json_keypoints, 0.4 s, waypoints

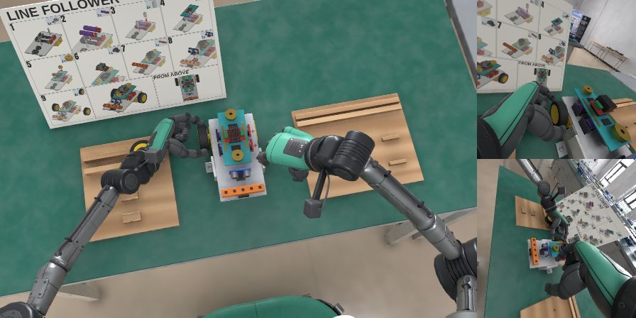R 442 -74 159, 0 -1 -100, 62 79 -1, 34, tips 15 13 125, 15 81 126, 6 43 74, -10 40 66, -22 39 59. L 578 70 55, -1 -82 -57, -100 2 0, 35, tips 11 -12 124, 14 -80 125, 6 -45 63, -10 -43 56, -22 -42 50. Base. Camera 171 58 1136, 30 -5 -95, -18 -98 0
{"right": {"points": [442.3, -73.1, 278.8, 426.0, -95.3, 159.0, 459.0, -53.1, 158.6], "thumb": [14.9, 13.4, 124.6], "index": [15.3, 80.6, 125.8], "middle": [6.4, 43.2, 74.4], "ring": [-10.0, 40.0, 65.8], "little": [-21.7, 39.5, 59.0]}, "left": {"points": [579.8, 169.1, 123.6, 550.7, 70.8, 55.4, 605.7, 69.9, 55.4], "thumb": [10.7, -12.2, 123.9], "index": [13.9, -79.7, 125.0], "middle": [6.5, -44.8, 62.9], "ring": [-10.0, -43.1, 56.1], "little": [-22.0, -42.1, 50.5]}, "base": [0.0, 0.0, 0.000]}

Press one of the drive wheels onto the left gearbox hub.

{"right": {"points": [461.9, 37.4, 266.5, 472.3, -1.5, 148.4, 503.1, 60.0, 150.9], "thumb": [14.9, 3.5, 124.6], "index": [15.4, 90.1, 125.7], "middle": [6.3, 43.2, 74.5], "ring": [-10.0, 40.0, 65.2], "little": [-21.3, 39.4, 58.6]}, "left": {"points": [570.8, 225.1, 146.8, 538.2, 128.1, 76.5, 601.7, 127.7, 76.3], "thumb": [12.4, -5.5, 124.0], "index": [14.0, -87.0, 125.1], "middle": [6.5, -43.8, 66.9], "ring": [-10.0, -41.1, 58.6], "little": [-22.0, -41.1, 52.5]}, "base": [0.0, 0.1, 0.001]}
